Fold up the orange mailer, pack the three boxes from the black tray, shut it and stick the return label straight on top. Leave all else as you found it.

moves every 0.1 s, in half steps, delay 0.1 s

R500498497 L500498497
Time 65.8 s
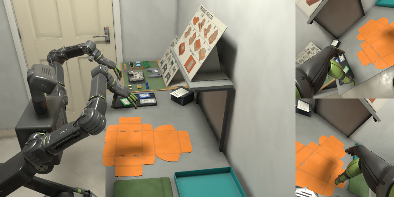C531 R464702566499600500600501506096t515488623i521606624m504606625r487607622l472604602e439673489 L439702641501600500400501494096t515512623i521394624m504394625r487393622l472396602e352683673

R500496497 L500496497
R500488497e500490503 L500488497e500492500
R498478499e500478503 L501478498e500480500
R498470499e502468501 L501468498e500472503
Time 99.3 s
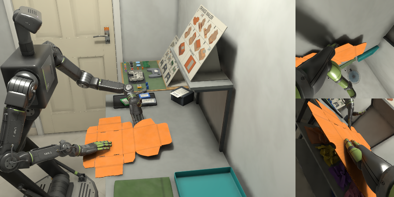C531 R422786560536593513573464558033t556603574i526646594m504656599r483645597l460623585e340722487 L488747614536474410490403524096t515536606i521370607m504370608r487369604l469375583e393721671

R497518497i502493507m502491509r499499501 L484492497499508479500
R496520499i501493508 L475488495500514469500
R496522499t499500501i501492509m503490510 L473486496500516466500
R495524496i502491510m503491510 L471488494498514465500
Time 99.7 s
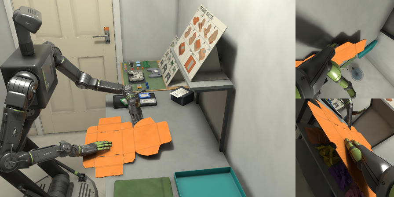C531 R423786560536592514572463558031t556604574i526646594m504655599r482645597l460623585e340722487 L484746613524469408475407525096t515536606i521370607m504369608r488369604l469375583e391722671

Ri502490510m503491510 L474488494497514466500
R495524496t501499501i502490511r500499502 L474488494500516466500i499501501
R495526496i502489511m503490511 L474488494502514466500
Rr500498503 L475490492504514467500m500501501
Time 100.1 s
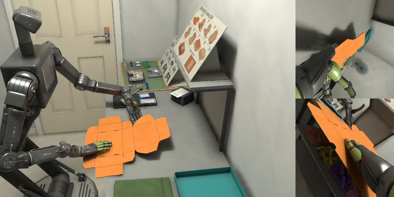C531 R423787560538592515572461558032t556604574i526646593m504656598r482646596l460623585e339723488 L477743613505465406454416529096t515536606i521369606m504369608r488369604l469375583e388724669

R495526496t500499501i502488512m503489512r501497504 L475492495505514468500i499502502
Rm504488513r501495505 L475492495505514468500i500503502
R495526496t499500500m504488514r501495506 L474492494507514467500
R495528496i502489512m504487514r501496504 L474490494507514467500
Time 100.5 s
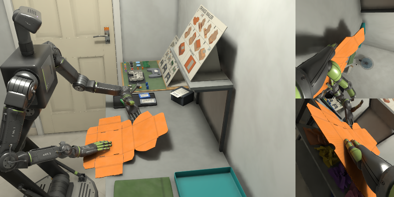C531 R423787560538591515572460557033t556603575i527646594m504656598r482646596l460623585e338723489 L471742612488470405437428531096t515536606i521369606m504370608r488369604l469375583e386725669

Ri502489512m503486515r500497503 L473490496507514467500i499504503
Ri502488512m503485515 L473492496507516467500
Ri502487514m503485515 L474492494507516467500
Ri502486514m504484516 L474492494507516467500i500504503
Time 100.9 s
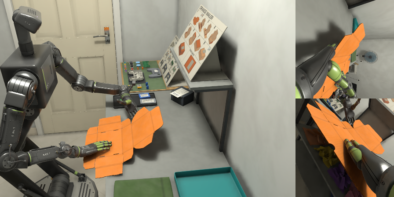C531 R423787560539591515571460557032t555603575i527645594m504656599r482646596l460623585e337723489 L465741612472481406424445534096t515536606i520369606m504370609r488369604l469375583e384726670

Ri502486514m504485515r501497504 L475494495510516466500
Rm504484516 L477498497511516468500i501504503
Ri502485514r501496504 L478500495511518468500
Rm504483516r500497503 L477500497511518468500
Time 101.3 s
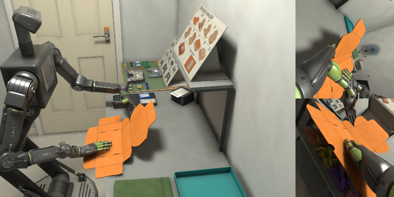C531 R423787560539591516571460557032t555603575i527645595m504655600r482646597l460623585e337723489 L459741612459497409416462539096t515536606i520370607m504370609r488369604l469375583e383726671

Ri502485514r500497503 L478500498513518469500i501503502
Ri502485514 L478500498513518469500
Ri502485514m503484515 L478500498513516469500e499494514
Rt499501500m503484515 L477500497513516469500i502501501e494494516
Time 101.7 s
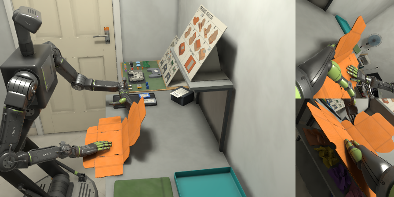C531 R423787561539591516571460557030t555604575i527644596m504654601r482644598l460623585e338723489 L454742612449517415414479547096t515536606i520372608m504370609r488369604l469375583e383725673

L477500497513516469500
Rt500501500i502485515m503484515r500499501 L480502499513518469500i502501500
Rt501500500i502484515 L484502500513518469500i501501500
L492502501511518470500t500499501r500501501l500501501
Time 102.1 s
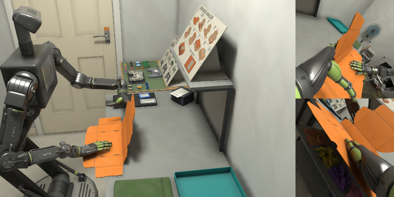C531 R423787561539591516572460557029t555605574i527644596m504653602r482644599l460623585e338723489 L449743612446535423417492555096t515536606i521371608m504370609r488369604l469375583e382724676

Ri502485514 L495504503513520472500
Rt500499501i502485514r501500500 L499506504513520472500t500498501i500500501r500506505l502505506
Rt502499501r500501499 L501506506513520472500t500496503i500502502m500502501
Rt501499501 L499506504513522472500l501503504
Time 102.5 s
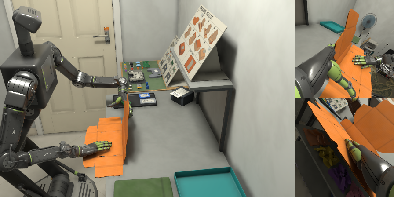C531 R423787561538591516572460557029t555605573i527644597m504653603r483643599l460623585e338723489 L448745613446556437426505567096t515535607i521371607m504370609r488373607l470378587e384723677

Rt501499502m503485513 L499506504513522472500
Rr500501499 L500504503511516478500t500498502r500501501
R492532494485500511500 L499502502r500501501l500501501
Rt502498502i502485513 Li500503502m500501501r500501501
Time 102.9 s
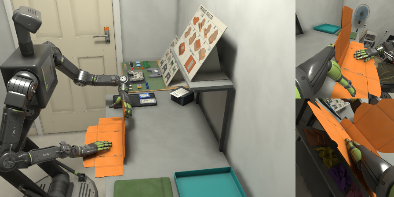C531 R423786561538591516572460557028t555605573i527644597m504652603r483645598l460623585e338723489 L448746615450570449437512577096t515531610i521371608m504372609r488376610l471380589e386721678

R492530494t501498503m503486512 Lt500503498i501501502m500500501r500496496l499497496
Li501502502r500495496
Ri502485513
Rt502497503m503487512 L500502500504506493500i501504502r500499500l500499500
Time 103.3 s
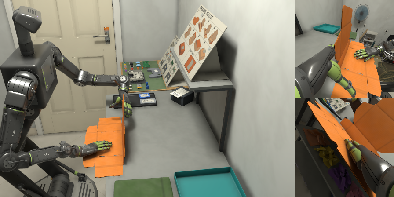C531 R423786561538591516572460557028t556604574i527643597m504652603r483645597l460623585e339723489 L448746615450570449437512577096t515533609i521371608m504372610r488372607l470377586e386721678

L499504502510514482500
R492530494t501497503i502485514 L497506503513520475500t500499501m500501501r500501501
L498508506513520472500i501503503
L497504503513520472500t500498502i500501501m500501500r500503502l501501501
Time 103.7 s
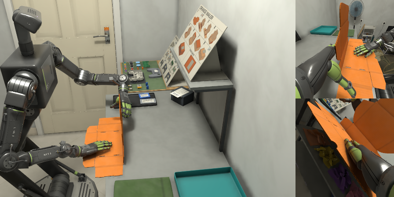C531 R423786561538591516572460557029t556603574i527643597m504652603r483645597l460623585e339723488 L448748616457580459448515584096t515534609i521372609m504372611r488372607l470378588e387720678

Rt504497502 L500500497514522473500t500493504i500504502m500502500
Rt505497502i502486513m503488512 L502496491513524475500t500487508i500508504m500505502r500505504l501502502
Rt504497502 L503492490512524473500t501479511i500512506m500507503
Rm503489511 L502492488512524473500l500501501
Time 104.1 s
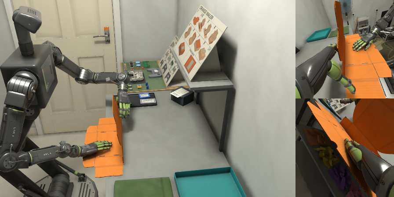C531 R423786561538591516572460557029t556603574i527643597m505652603r483645597l460623585e339723488 L449748616469591473465515593096t515524615i520377611m504376612r488376610l471381591e389718679

Ri501486513 L503492490512524473500t501483507i501509505m500505502r500502501
Rt504497503 L503494490512524473500t500493503i501505503m500502502r500502501l500501501
Rm502489510 L503494490512524473500t500488503i501507504m500504502r500503502l500501501
Rt498500503 L502492491512524473500t500495501m500503503r500504503l500503503
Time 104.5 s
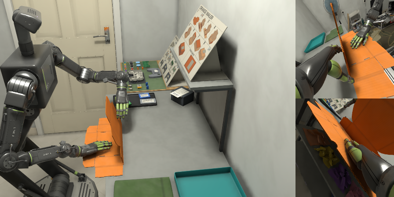C531 R423786561538591516572460557030t556603574i527643597m505652603r483645597l460623585e339723488 L450747614485598486485512598096t516506624i519386616m504382615r488379612l472383593e392717679

Rt502498503i501486512m502490510 L502494491512524473500t500488501i501508504m500506503r500505504l500503503
Rt499499503m502490509 L500496487511518480500t500496500i501505503m500504503r500505504l500504503
Ri501486512 L496498476506508492500t500490500i501508504m500506503r500504503l500504503
R492530494t501498503m502490509 L493500471504502498500t500498500i501504503m500504503r500504503l500504503
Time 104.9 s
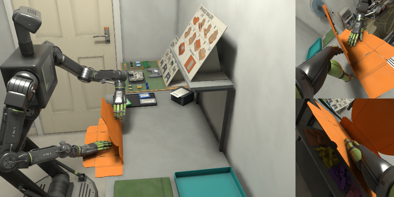C531 R423786561538591516572460557029t556604574i527643597m504653603r483645597l460623585e339723488 L450745612500600495501505600090t516495625i519393620m504387619r488384617l472388596e394715679

Rt501497503i501486513 L494502469504500501500t500491500i501507503m500506503r500504502l500504503
L494502469504500501500t500495501i501510504m500510505r500509504l500507505
Rt500498503i501485514 L493502471t500485502i501512505m500511505r500510503l500508505
Ri501486514m503490509 L491502470503502500500t500485500i501515503m500517503r500516502l501512507
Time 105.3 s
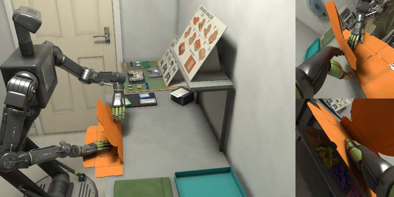C531 R423786561538591516572460557030t556603574i526643597m504653602r483645597l460623585e339723488 L449746605500600498501502600072t516487626i519404625m504396624r488392621l472394601e396716675

Rm503491509 L494504469t501479496i501517500m500517500r500516500l501513506
Rm503490510 L496508471503500500500t500491497i501509499m500511499
Ri502486513 L498512475t501480491i501520496m500520498r500511500l500510503
Rt501498502i502487512m503491510 L498512475t501486494i501517496m500519498r500520500l499517501
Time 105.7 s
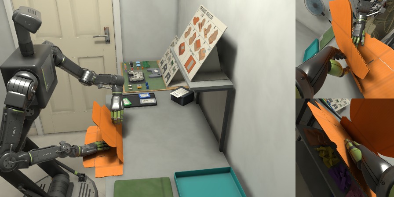C531 R423786561538591516572461557030t555604575i526644597m504653602r483645597l460623585e339723488 L448747599500600500501500600034t516468623i520422626m504414625r488409621l473411609e397717671

L498514475t502483493i501518496m500518498r500520500l499516500
Ri502486512m503491509 L498516475t500495498i501509498m500510499r500517500l500515498
Rt500499503i502486513m503492508 L499518479t500492497i500508498m500508499r500510500l500508499
L501522483497500500500t501492497i500507499m500507499r500507500l500506500
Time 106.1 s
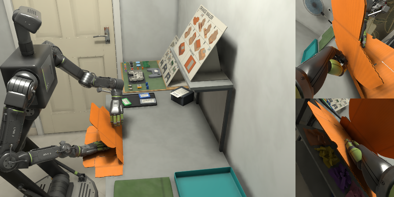C531 R423786561538591516572461557029t555604574i526644597m504653603r483645597l460623585e339723488 L447750593500600500501500600000t517452617i521442622m504435623r488432622l473430609e398718667

Ri502486513m503491509 L505524488494500501500t501490496r500505500l500505500
Rt501497503m503491509 L506528492493500499500t501490496i500508498m500505500r500504500l500505500
L508528494493500499500t498514507i500496502m500498503r500504500l500505500
L504526495t498513507i500497502m500499503r500505500l500505500
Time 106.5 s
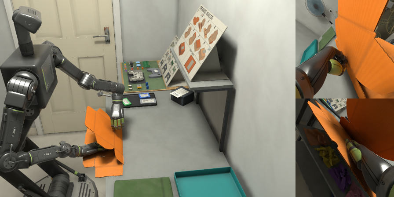C531 R423786561537591516572461557029t555604574i527644596m504653602r483645597l460623585e339723488 L448756591500600496501504600000t517450617i521442623m504442622r488438622l472437609e397720665

Rt502497504m503491508 L495522496t499510506i500498502m500501502r500505500l500506500
Rt504497504 L490524500t500501502i500498502r500505500l500506500
Ri502485513 L484522500t500497501i500500502m500504501r500505500l500506500
Rt500498504 L485522503t500496500i501499502m500504500r500505500
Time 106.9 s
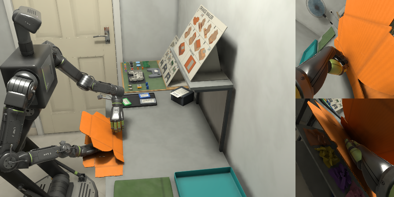C531 R423786561537591516572461557029t556604574i527643597m505653602r483645597l460623585e339723488 L447759589501600494501506600002t515461624i520444623m504443625r488444622l472444610e395722664

Rt500497504 Lt500496500i501499502m500505500
Ri501485514m502491509 Li501500502m500505500
Rt500497504 Lt500498500i501501502
L489520507i501502501
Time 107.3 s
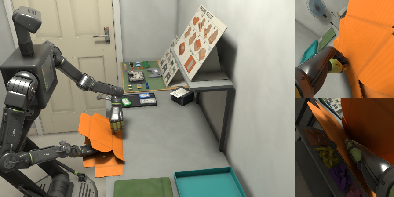C531 R423786561537591516572461557029t556604574i527643597m505652603r483645597l460623585e339723488 L447759589502600493501507600000t515458625i520447625m504448626r488448622l472447610e394722665

Rt499498504i501486513m502492508 Lt501492497i500501499m500502499
L501514511t502480492i500507496m500505497
L526496519t504468484i499514493m500509495
Rt499498504m502493508 L550484531502500501500t504467482i499517492m500509495
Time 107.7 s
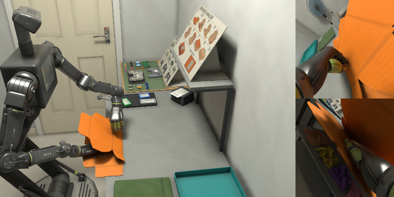C531 R423786561537591516572461557029t555604574i527643597m505652603r483645597l460623585e339723488 L448759590501600494501506600000t515455624i521447625m504450625r488449622l472447610e394722664

Rt499498504 L564484539496498499500
Rt498498504m502493507 L557496544490496500500t505471484i499518492
Rm502493507 L540508549480490499500t504479487i496515493
Rm502494506 L522514552470486499500t504489493i496509496
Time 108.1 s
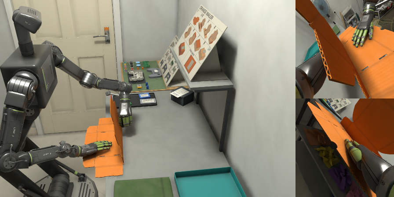C531 R423786561538591516572461557030t555604575i526643597m504653602r483645597l460623585e339723488 L460757598501599488499512599000t514437616i523454622m503455622r488449622l472447610e399718665

Rt498499503m502493507 L514518553468484497500i496506497m501503499
Rt497499503 L510518557470482496500t503494497
Rt496499503 L504520568473482496500t505495497i499508496m501501500
Rt496500503 L497520573477482497500t505495497
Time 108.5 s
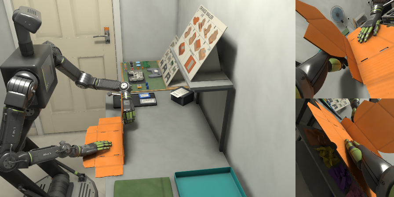C531 R423786561538591516572461557030t554604575i526644597m504653602r483645597l460623585e339723488 L462761610506594466487535593000t513433613i520455622m504458621r488449622l472447610e391722671

Rt496500503i503486514 L496518574480480496500
Rt495500503m503493507 L497514560486484499500
Rt498499502i503485514 L499508533493492499500
Ri503486513
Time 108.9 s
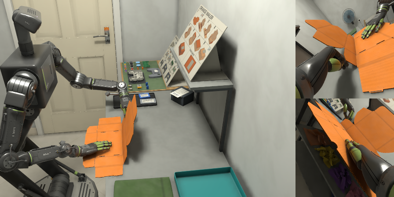C531 R423786561538591516572461557029t553605575i526644597m504653602r483645597l460623585e339723488 L462764624513588455477547585000t512432613i519455621m504459620r488449622l472447609e381724676

hold
Rt497499503i504487512
Rt496500503i504486513m503493507 L501500498
hold
Rt496499503i504485513 L504502498
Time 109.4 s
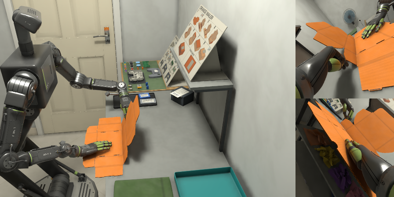C531 R423786561537591516572461557029t553605574i526644596m504653602r483645597l460623585e339723488 L462764624513588454477547585000t512432613i519455621m505459620r488449622l472447609e381725677

Rt498498503
Rt499498503
Rt497499503m503493508
Ri504485514
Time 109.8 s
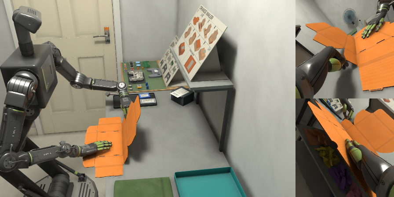C531 R423786561537591516572461557029t553604574i527644596m504653602r483645597l460623585e339723488 L462765624513588454477547585000t513432613i519455621m505459620r488449622l472447609e381724676

Rt496500503 L498500499
Rm503493507 L481492492500496500500
Rm503494507 L461482484500492500500
Rt498498503 L450484479500496500500
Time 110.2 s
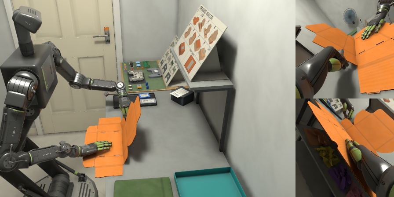C531 R423786561537591516572461557028t553605574i527644596m504653602r483645597l460623585e339723488 L459763622514588455475547585000t513432613i519455621m505459620r488449622l472447609e379725677

Rm503494506 L449492477500502500500
Ri503484514m503490510 L453498469502498501500
Ri503484515m503491509 L456502462503488503500
Rt500498503m503494506 L466502459505476504500
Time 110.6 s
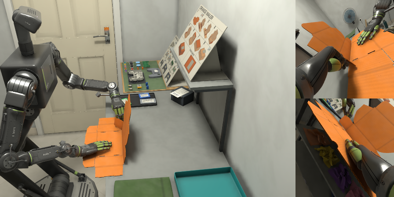C531 R423786561538591516572461557029t552604574i527644596m505653603r483645597l460623585e339723488 L448762617515589456473546584000t513432613i519455621m505459620r488449622l472447609e368727680

Rm503495505 L477500458505470504500t505498499i501506497m500498501r500505500l500504500
L486498457506466502500t505495498i500508497m500499501
Rt501498503m503494506 L492498460506464502500i500508496
L501498464503464503500i499508496r500501500
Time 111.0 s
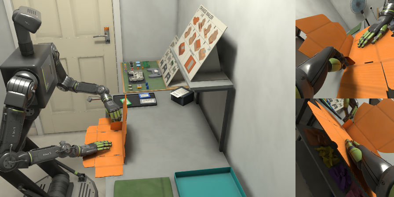C531 R423786561537591515572461557029t553604574i527644596m505653602r483645597l460623585e339723488 L444762608522591465452542577000t513432613i520454622m505459620r488453622l472450610e357730678

Rm502494506 L505498465503464503500t505495497
Rt500498503i503483515 L510500469503464503500t504495497i498507496
L513502472505464504500t503499500i498505498m500499501
L514506473506464505500t503504503i498502499m500498502e478518417
